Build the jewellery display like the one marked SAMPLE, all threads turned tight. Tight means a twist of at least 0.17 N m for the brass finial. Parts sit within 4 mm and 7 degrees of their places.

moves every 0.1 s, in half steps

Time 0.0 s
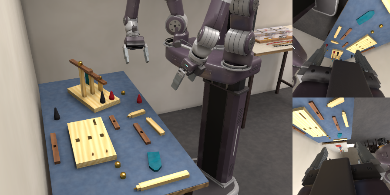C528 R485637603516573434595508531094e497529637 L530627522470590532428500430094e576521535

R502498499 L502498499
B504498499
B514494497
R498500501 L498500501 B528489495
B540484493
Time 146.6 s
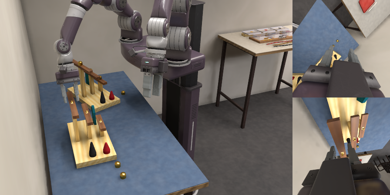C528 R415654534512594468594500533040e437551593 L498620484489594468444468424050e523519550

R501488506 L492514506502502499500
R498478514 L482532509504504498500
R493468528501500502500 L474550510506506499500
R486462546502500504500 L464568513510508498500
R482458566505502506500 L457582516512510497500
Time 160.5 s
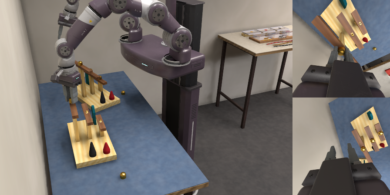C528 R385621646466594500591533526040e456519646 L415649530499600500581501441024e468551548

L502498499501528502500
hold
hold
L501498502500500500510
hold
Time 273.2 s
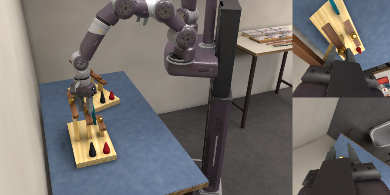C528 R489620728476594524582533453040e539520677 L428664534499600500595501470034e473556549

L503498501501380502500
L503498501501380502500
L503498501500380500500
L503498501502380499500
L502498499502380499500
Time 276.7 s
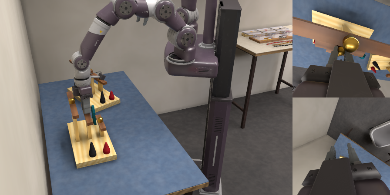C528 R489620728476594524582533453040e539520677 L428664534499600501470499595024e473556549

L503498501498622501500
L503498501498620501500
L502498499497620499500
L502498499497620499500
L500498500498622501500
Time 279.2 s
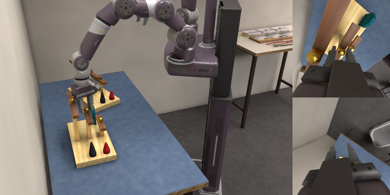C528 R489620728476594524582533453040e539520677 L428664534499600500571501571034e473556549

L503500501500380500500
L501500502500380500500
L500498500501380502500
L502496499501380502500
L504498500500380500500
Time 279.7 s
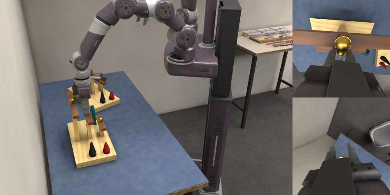C528 R489620728476594524582533453040e539520677 L428664534499600500469500595034e473556549

L503498501502380499500
L500498500500380500500
L502498499500380500500
L503498501501380502500
L503498501501380502500
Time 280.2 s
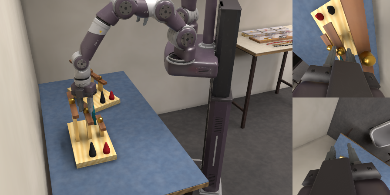C528 R489621728476594524582533453040e539520677 L428664534499600500401499516034e473556549

L503498501500380500500
L502498499500380500500
L502498499501380502500
L502498499501388502500
L503498501500428500500
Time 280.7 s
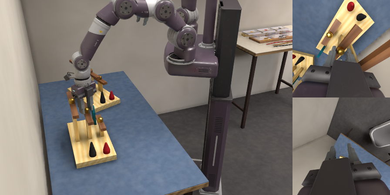C528 R489620728476594524582533453040e539520677 L428664534499600500436499423034e473556549

L503498501500472500500
hold
hold
L500498500500550500466
L500498500500598500500
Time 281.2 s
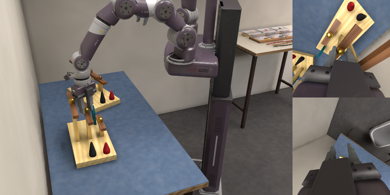C528 R489620728476594524582533453040e539520677 L428664534499600500423499436024e473556549

L503498501500620500500
L503498501500620500500
L503498501500620500500
L502498499498620501500
L502498499498620501500
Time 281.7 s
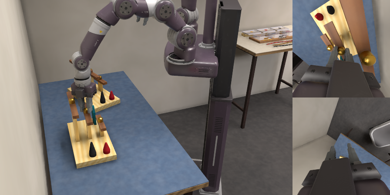C528 R489620728476594524582533453040e539520677 L428664534499600500408499538025e473556549

L502498499500622500500
L502498499500622500500
L502498499498620501500
L502498499498620501500
L503498501497620499500
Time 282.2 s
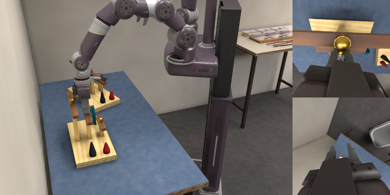C528 R489621728476594524582533453040e539520677 L428664534499600501492499600025e473556549

L502498499497620499500
L502498499498620501500
L502498499498620501500
L502498499498620501500
L502498499498620501500
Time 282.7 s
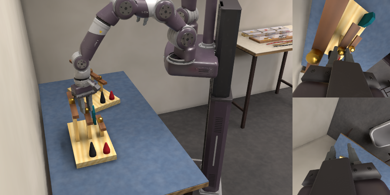C528 R489620728476594524582533453040e539520677 L428665534499600501585500552024e473556549

L502498499498620501500
L502498499498620501500
L500498500500620500500
L500498500500620500500
L503498501501612502500
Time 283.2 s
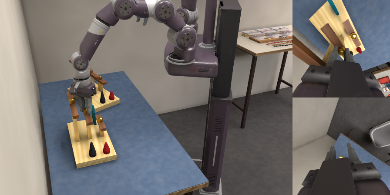C528 R489620728476594524582533453040e539520677 L428665534500600500586501448024e473557549

L503498501499572503500
L503498501498528501500
hold
L502498499500500500500
hold
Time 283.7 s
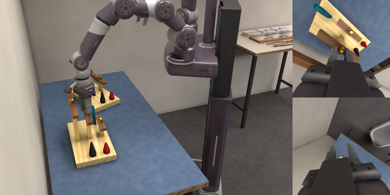C528 R489621728476594524582533453040e539520677 L428665534499600500572501431024e473556549

hold
L502498499500452500510
L503498501500402500500
L503498501500382500500
L503498501500382500500
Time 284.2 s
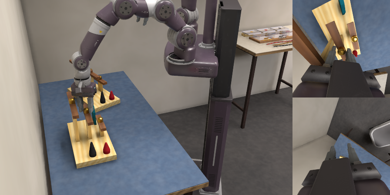C528 R489620728476594524582533453040e539520677 L428665534499600500600501490034e473556549

L502498499500380500500
L502498499500380500500
L502498499500380500500
L501498502500380500500
L501498502500380500500
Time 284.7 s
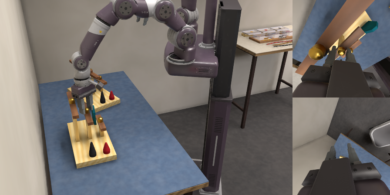C528 R489620728476594524582533453040e539520677 L428665534499600500554500584034e473556549

L503498501501380502500
L502498499501380502500
L502498499500380500500
L503500501500380500500
L503500501500380500500
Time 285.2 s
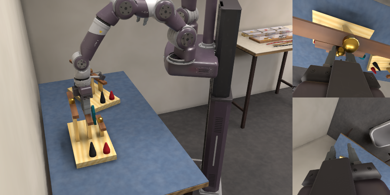C528 R489620728476594524582533453040e539520677 L428665534499600500450500586034e473556549

L503498501501382502500
L502498499501382502500
L502498499502380499500
L503498501502380499500
L503498501500380500500
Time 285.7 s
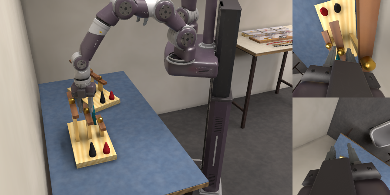C528 R489620728476594524582533453040e539520677 L428665534499600500400499495034e473557549

L503498501500380500500
L502498499501380502500
L500498500501388502500
L503498501500430500500
L503498501500474500500
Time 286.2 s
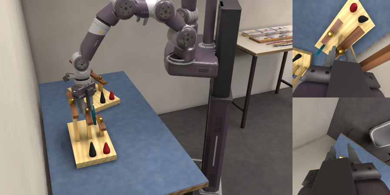C528 R489620728476594524582533453040e539520677 L428665534499600501438500421034e473556549

hold
hold
L502498499498550501466
L502498499498598501500
L503498501500618500500
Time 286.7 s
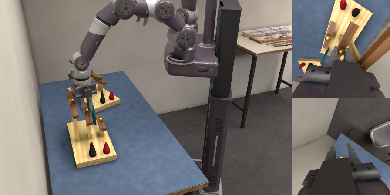C528 R489621728476594524582533453040e539520677 L428665534499600500411499455024e473556549

L502498499500620500500
L502498499500620500500
L502498499498618501500
L503498501498620501500
L501498502497620499500
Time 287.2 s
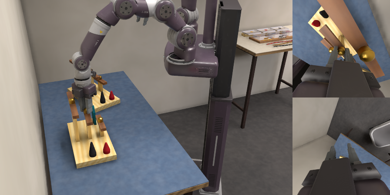C528 R489620728476594524582533453040e539520677 L428665534498600500419499559024e473556549

L500498500499620498500
L502498499500620500500
L504498498500620500500
L502498499498618501500
L502498499498620501500
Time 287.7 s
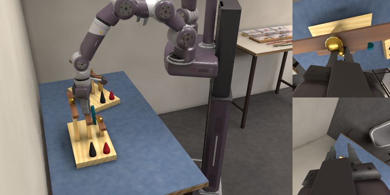C528 R489620728476594524582533453040e539520677 L428665534499600501515499599024e473557549

L502496499498620501500
L502496499498620501500
L502496499498620501500
L502498499498620501500
L500498500498620501500
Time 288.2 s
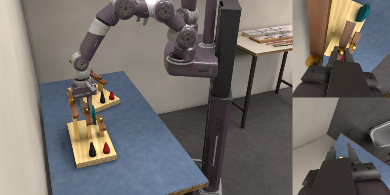C528 R489620728476594524582533453040e539520677 L428665534499600501595500532024e473557549

L501498502498620501500
L503496501499618503500
L502496499499618503500
L502496499500612500500
L500498500500572500500
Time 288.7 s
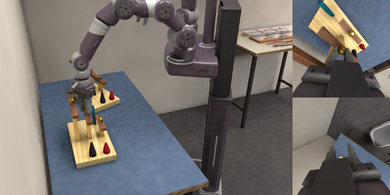C528 R489620728476594524582533453040e539520677 L428665534499600500576501435024e473556549

hold
hold
hold
L503498501501458502510
L503496501501414502500
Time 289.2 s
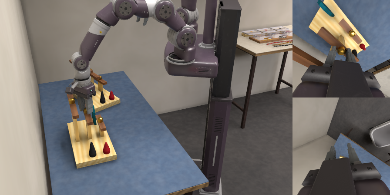C528 R489620728476594524582533453040e539520677 L428665534499600501585501447034e473557549

L503498501500394500500
L503498501500392500500
L502498499500392500500
L502498499500392500500
L503500501500392500500
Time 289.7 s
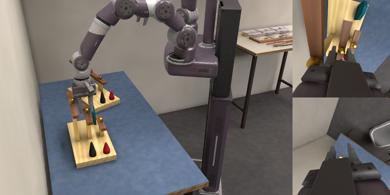C528 R489621728476594524582533453040e539520678 L428665534499600500591501542034e473556549

L503498501500394500500
L503498501500394500500
L502498499502392499500
L502498499502392499500
L502498499500400500500
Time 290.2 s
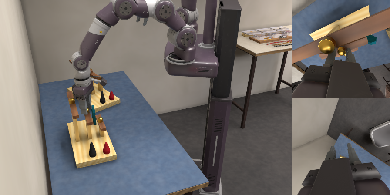C528 R489620728476594524582533453040e539520677 L428665534499600500516500599034e473556549

L503498501500438500500
L503498501500476500500
hold
hold
L503498501501500502466
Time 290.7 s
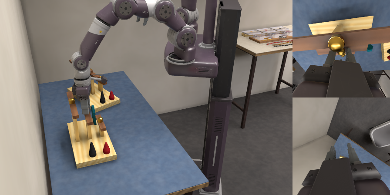C528 R489620728476594524582533453040e539520677 L428665534499600500497500600034e473556549

hold
hold
hold
L500498500500504500500
L500498500500522500500
L502498499500542500500
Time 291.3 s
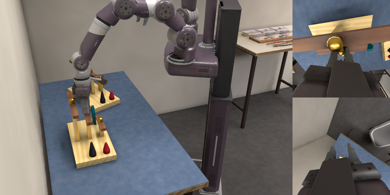C528 R489620728476594524582533453040e539520677 L428665534499600500503500600024e473556549

L503498501500552500500
L503498501498554501500
L503498501498554501500
L502498499500552500500
L502498499500552500500
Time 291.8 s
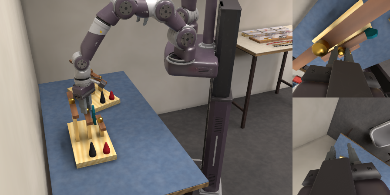C528 R489621728476594524582533453040e539520677 L428665534499600501550500587024e473556549

L502498499500554500500
L502498499498554501500
L502498499498552501500
L502498499498552501500
L500498500500554500500
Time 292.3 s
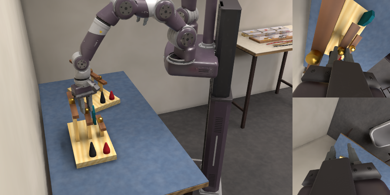C528 R489621728476594524582533453040e539520677 L428665534499600500585501553024e473556549

L500498500500554500500
L503498501500552500500
L503498501499552503500
L503498501500498500500
hold
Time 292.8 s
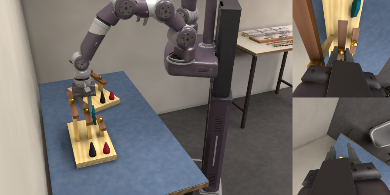C528 R489621728476594524582533453040e539520677 L428665534499600500598501522024e473556549

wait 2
L502498499
hold
L502498499500510500500
L502498499500524500500
L502500499500534500500
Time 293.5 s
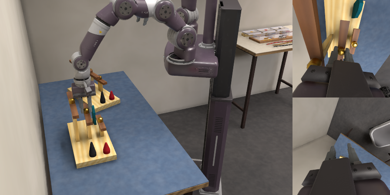C528 R489620728476594524582533453040e539520677 L428665534500600501598500520024e473557549

L503500501500538500500
L501500502500528500500
hold
hold
L502500499501514502500
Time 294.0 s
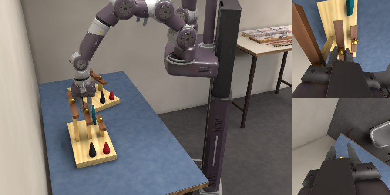C528 R489621728476594524582533453040e539520678 L428665534500600500600500502025e473557549

L502500499501526502500
L502498499500530500500
L502498499500528500500
L502498499498518501500
hold
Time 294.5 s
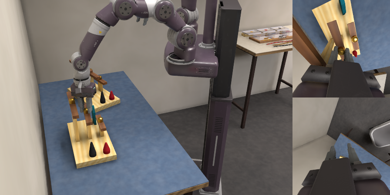C528 R489621728476594524582533453040e539520678 L428665534500600500598500480024e473557549

L503498501
hold
L503498501500504500500
L503498501502514499500
L502498499502526499500
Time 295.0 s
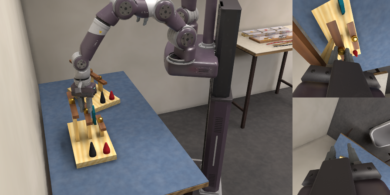C528 R489620728476594524582533453040e539520677 L428665534500600500597500477024e473557549

L502498499500532500500
L500498500499530503500
L501498502501520502500
hold
L503498501500502500500
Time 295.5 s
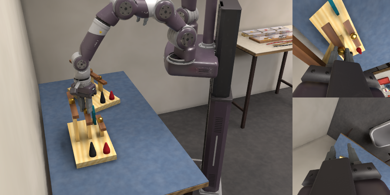C528 R489620728476594524582533453040e539520677 L428665534499600501591501458024e473557549

hold
hold
L502498499500512500500
L502498499500522500500
L502498499500526500500
L503498501500524500500
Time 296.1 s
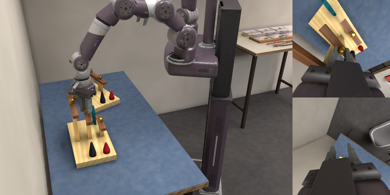C528 R489620728476594524582533453040e539520677 L428665534499600501584501446025e473557549

L503498501500516500500
hold
hold
L502498499500504500500
L502498499500508500500
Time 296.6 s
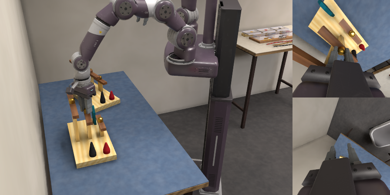C528 R489620728476594524582533453040e539520677 L428665534500600501580501440024e473557549

L503498501500508500500
L501498502500508500500
hold
hold
hold
L502498499501504502500
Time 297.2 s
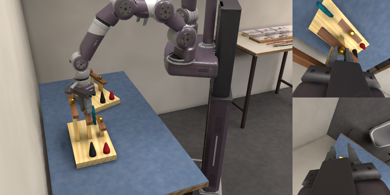C528 R489620728476594524582533453040e539520677 L428665534500600500578500437024e473557549

L502498499501508502500
L502498499500510500500
L503498501498508501500
L503498501498506501500
hold
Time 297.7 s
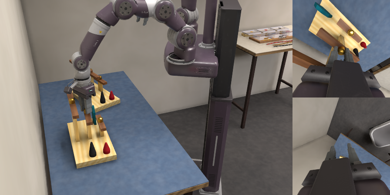C528 R489620728476594524582533453040e539520677 L428665534499600500574501433024e473556549

hold
L502498499500504500500
L502498499500508500500
L503498501500510500500
L503498501500510500500
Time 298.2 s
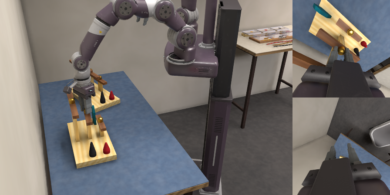C528 R489620728476594524582533453040e539520677 L428665534499600500571500430024e473557549

hold
hold
L503498501500502500511
hold
hold
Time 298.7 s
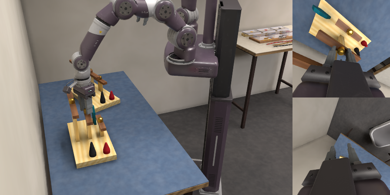C528 R489620728476594524582533453040e539520677 L428665534499600500569500428035e473556549

L502490499
L502480499
L506466499501492502500
L512454501502484504500
L518444500503472507500
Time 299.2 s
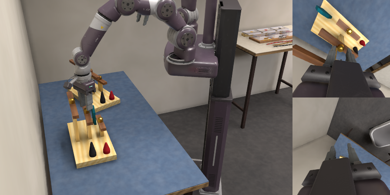C528 R489621728476594524582533453040e539520677 L429658534498600501573502432035e476552550

L523442502504462509500
L529444502503452512500
L531446501503446512500
L534448502506444513500
L534448502506444513500
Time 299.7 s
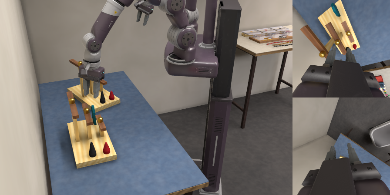C528 R489621728476594524582533453040e539520678 L436644534486599501594513469035e489538552

L533448500504444514500
L532448498504444514500
L533450500506444513500
L533450500505444511500
L534450497505444511500
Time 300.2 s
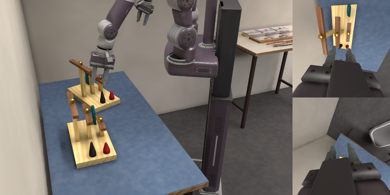C528 R489620728476594524582533453040e539520678 L445631534475597496594526520035e504527557

L534450497503446512500
L530454497503450512500
L526460499504458509500
L519472498503470507500
Re500502500 L512482497502480504500e514486507
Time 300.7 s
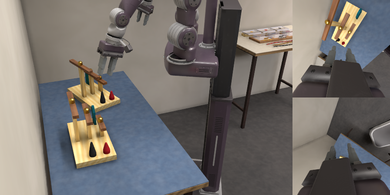C528 R489620728476594524582533453040e539520678 L452620534469594487575533557035e518521563

L505490497
L502496499500498500500
hold
hold
hold
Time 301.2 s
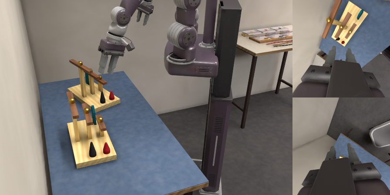C528 R489621728476594524582533453040e539520677 L453619534469594486573533560035e518520563

hold
hold
hold
hold
hold
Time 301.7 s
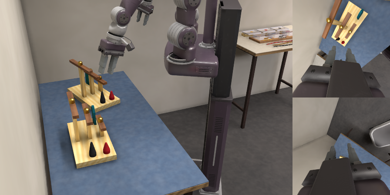C528 R489621728476594524582533453040e539520677 L453619534469594486573533560035e518520563

done
